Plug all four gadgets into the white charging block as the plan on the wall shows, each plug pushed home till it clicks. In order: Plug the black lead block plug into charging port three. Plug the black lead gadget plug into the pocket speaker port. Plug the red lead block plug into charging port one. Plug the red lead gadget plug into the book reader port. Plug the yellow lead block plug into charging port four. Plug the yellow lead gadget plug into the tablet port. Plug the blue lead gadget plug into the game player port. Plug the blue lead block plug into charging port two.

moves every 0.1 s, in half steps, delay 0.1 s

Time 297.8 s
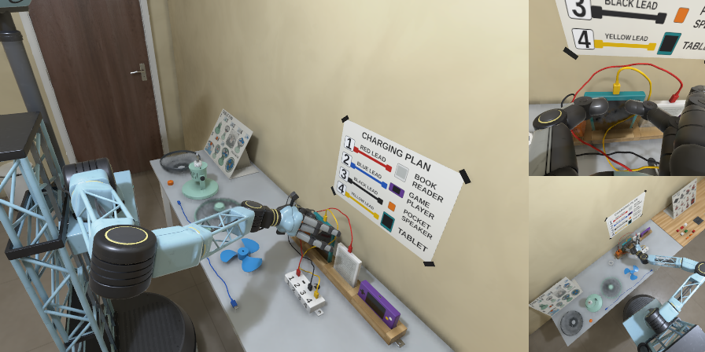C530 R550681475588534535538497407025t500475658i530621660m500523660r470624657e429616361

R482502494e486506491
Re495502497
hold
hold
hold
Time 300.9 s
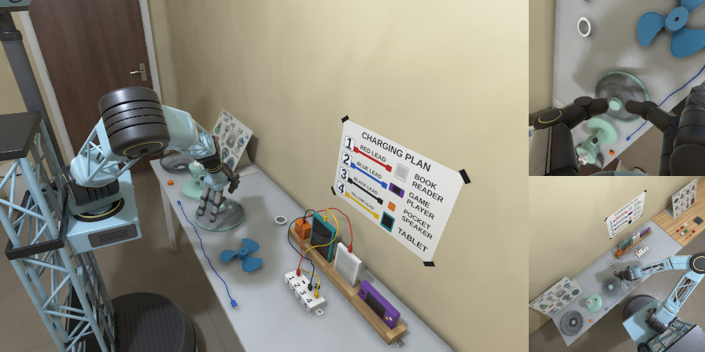C530 R461684520516594531437533430025t500475658i530622660m500523660r470624657e440557404

R410520558500516529500
R414524557500514527500
R418530556499514523500
R422534555498512521500
R424536555498510519500e557522586
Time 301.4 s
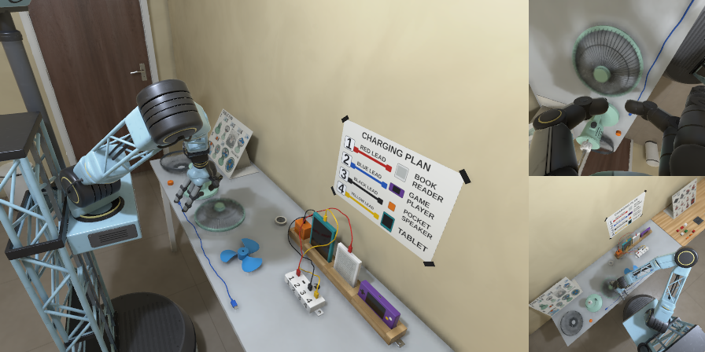C530 R437691535498596528421516441025t500475658i530622660m500523660r470624657e453558425

R428538554497508515500e558524590
R431540551499508513500e551526596
R435544551498506511500e547530598
R437546550500504508500e546538599
R441546551499504506500e544546599
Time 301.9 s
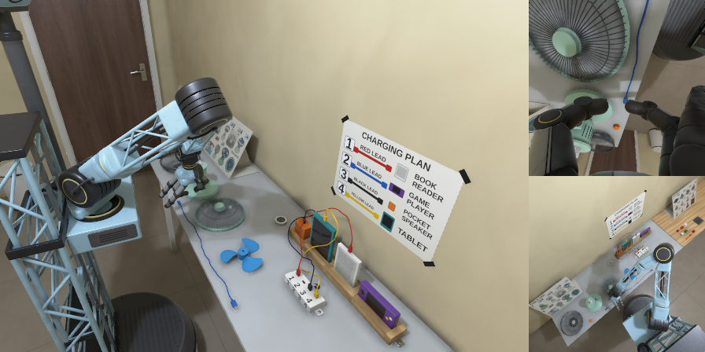C530 R418703549489596527415505447025t500475658i530622660m500523660r470624657e467566452

R444546547499504506500e541554596
R452544543e537556586
R457540538501502504500
R467530529
R477518519500502502500
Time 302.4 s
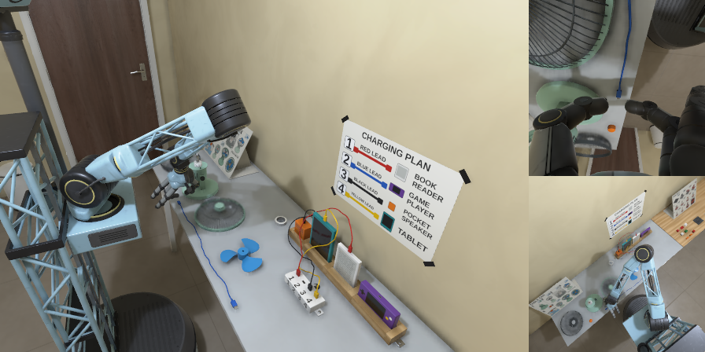C530 R405714561485595527414500450025t500475658i530622660m500523660r470624657e476581473

R488508509
hold
hold
hold
R500500500
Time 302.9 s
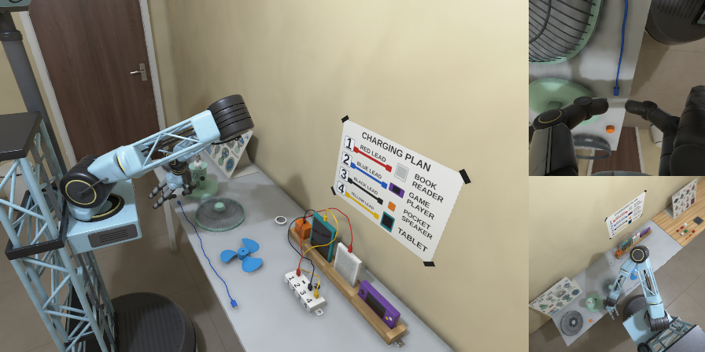C530 R403716563485595527413500450025t500475658i530622660m500523660r470624657e476583476

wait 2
R494524509500502500500i500503497
R488548521500506500500t500503499i500502498m500496499r500498502
R483560526500508500500t500501500i500503497m500499500r500501500
R486558521500510500500t500502499i500503497m500497499r500500501
R490546512t500505498i500500499m500493497r500494505
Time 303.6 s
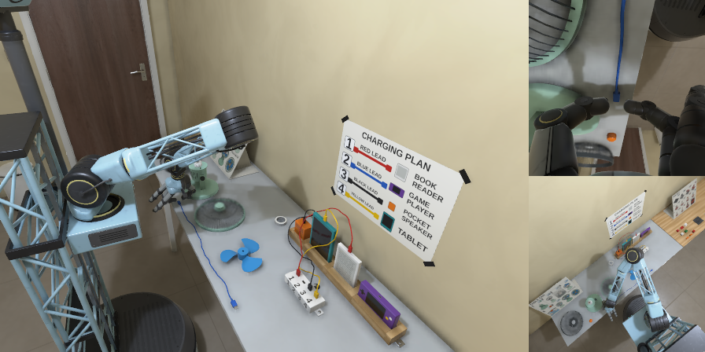C530 R400728568486595527411500455021t500476657i530620661m500521659r470625657e481597485

R495532507t500500501i500504496m500499500r500499500
R498518500t500499501i500503497m500502502r500503497
R500506500i500503497r500507494
Rt500498502m500504502
hold
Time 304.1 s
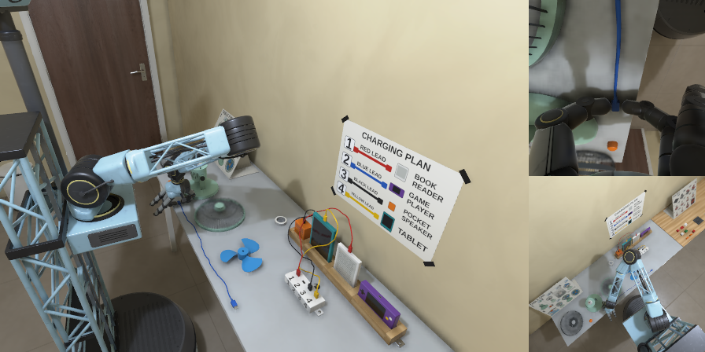C530 R399732568486595528410500456016t500478656i530616664m500518658r470623659e482602487

Rt500497503i500505496m500505503
Ri500506495m500505503
Ri500505496m500506503
R500508500t500496504i500505496m500506504
R500510500i500505496m500506504
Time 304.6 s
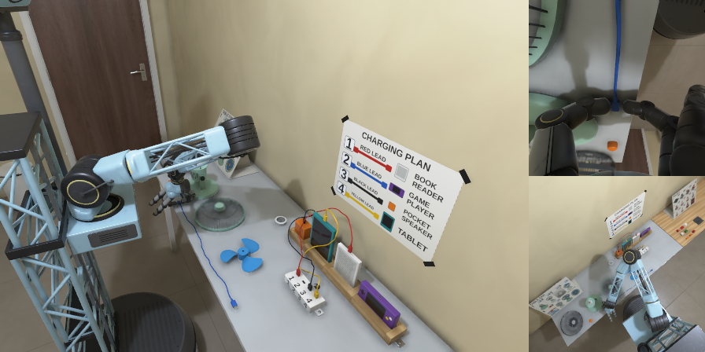C530 R399732568486595528410500456017t500478656i530620661m500519658r470625657e482602487

Ri500505496m500507504
Rt500495505
Rm500507505
Ri500502498m500508505
Rt500494505
R500512500m500508505
Rt500494506m500509506
R500510500498500502500t500493506
R500510502497500505500
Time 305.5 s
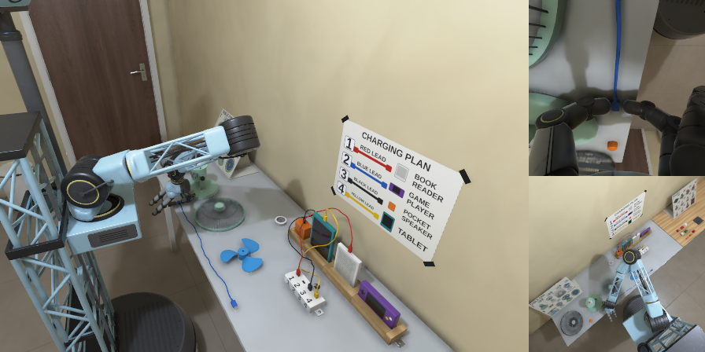C530 R399732568487595528410500456018t500478657i530623659m500520659r470625657e482602487

R501510504497500505500m500509505
R501508504499500504500t500492506m500509505
R499508504499500504500m500509505
hold
hold
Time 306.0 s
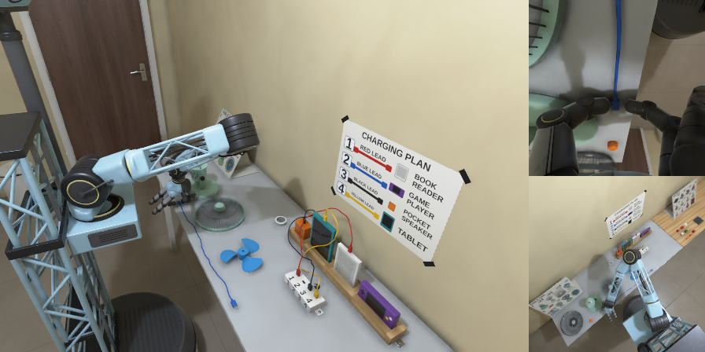C530 R399731569484595526410496456022t500478658i530623659m500523661r470625657e481600487

Rt500497503i500502498m500501502
Rt500503501m500495500
Rt500504500m500494499
Rm500494499
Rm500494499
Rt500502501m500495500
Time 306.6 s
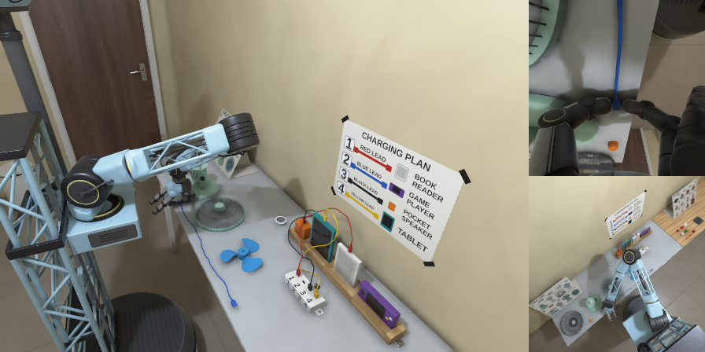C530 R399731569484595526410496456013t500481657i530622659m500517660r470625657e482600488

Rm500495500
R498508498t500497501m500500501
Rt500499500i500502498m500498499r500499501
Rt500501500i500498501m500496498r500496504
Rt500503500i500494505m500494498r500491507
Ri500492506m500495498r500491507
